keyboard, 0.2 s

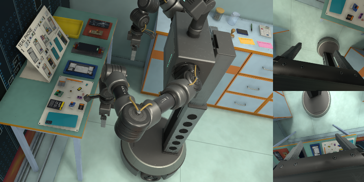R 116 875 990, 0 100 0, -8 0 -100, 110. L -4 971 628, 0 100 0, 8 0 100, 110. Base. Camera 2011, 12 77 63, 99 -15 0

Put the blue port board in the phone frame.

B 17 1 7.1
